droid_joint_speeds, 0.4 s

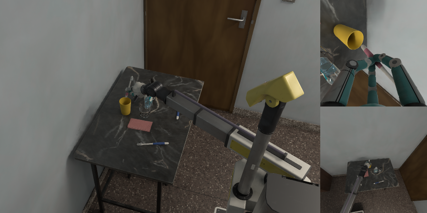R joints -65 174 170 0 -33 11, 467 897 209, 35 76 -55, 39 41 82, 1, tips 0 -4 144, 11 1 146, -10 0 146. Torso joints 614. Camera -920 336 1533, 69 18 -70, 28 -96 3

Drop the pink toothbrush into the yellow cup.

[-0.01, 0.021, 0.021, 0.00, -0.21, 0.01, 0.88, 0.000, 0.000, 0.000, 0.000, 0.000, 0.000, 0.000, 0.000, 0.000, 0.000]
